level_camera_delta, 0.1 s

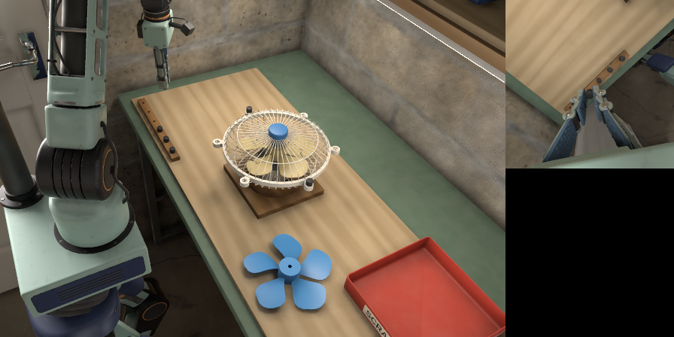R -207 724 1067, 0 100 0, -4 0 -100, 14. Base. Camera 913, 4 70 71, 100 -5 0

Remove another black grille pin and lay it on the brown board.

R472545513501500501486 B500500500
